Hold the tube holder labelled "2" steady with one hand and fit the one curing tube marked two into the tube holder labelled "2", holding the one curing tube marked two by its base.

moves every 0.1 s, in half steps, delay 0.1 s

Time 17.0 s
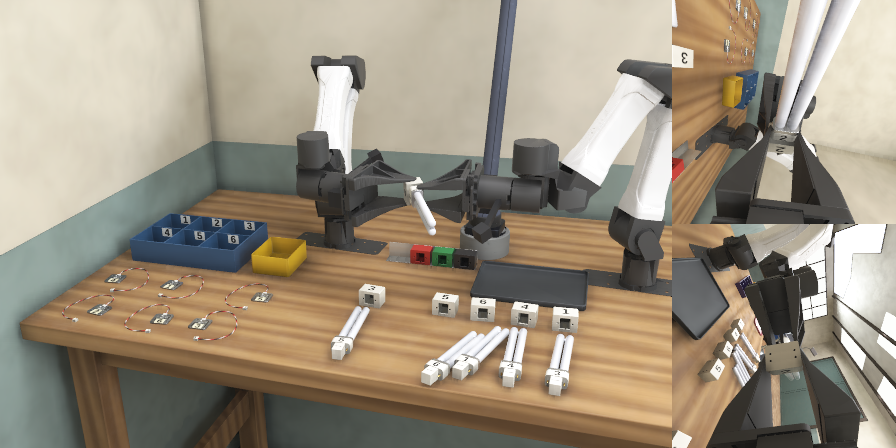C523 R527616556584501445496400492039 L528610558406491533508400494031

R451500417498552502500 L530496635495564503500
R462500431500542502500 L521498606497550503500
R472500447500532502500 L513500575497538503500
R480500464500522502500 L506500546498524500500
R490500482500512500500 L504500518498510500500
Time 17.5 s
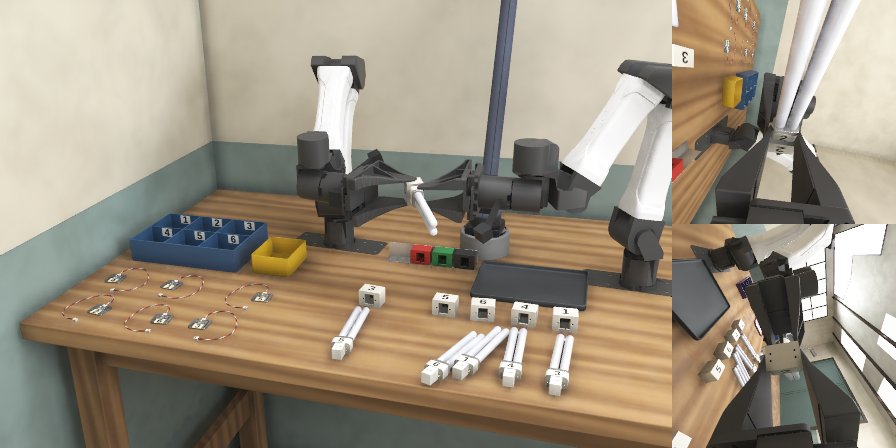C523 R527617557585501447496400493039 L529611557405491530508401494031

R496500501500500500500 L501502487500496500500
R501502514498492500500 L500502463500486500500
R499504506500498500500 L500500480500492500500
R495504497500504500500 L501496504500502502500
R495504495 L500496508
L501496504500502502500
R495504497
L501496504
R495504497500504502500 L501496504500502502519
hold
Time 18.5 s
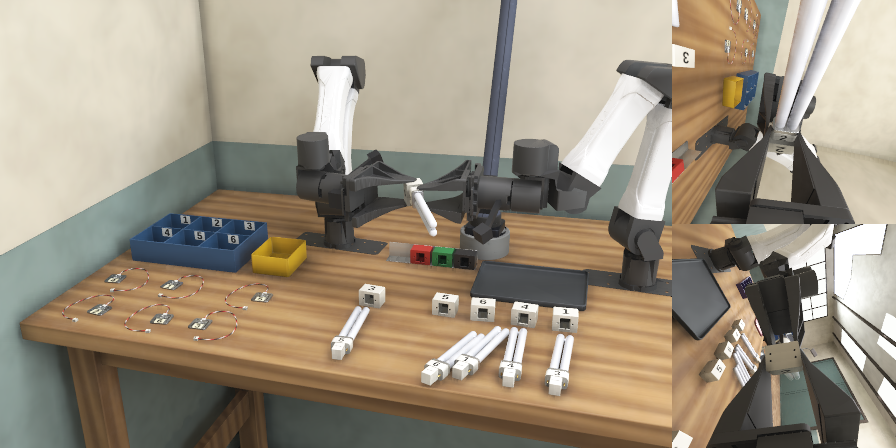C523 R527617558585501448496400493039 L529611556405491529507400494031

R495502497
hold
L504498501
R498498498498500498500 L519500492500500500500
R500498500498500500500 L541502481500498500500
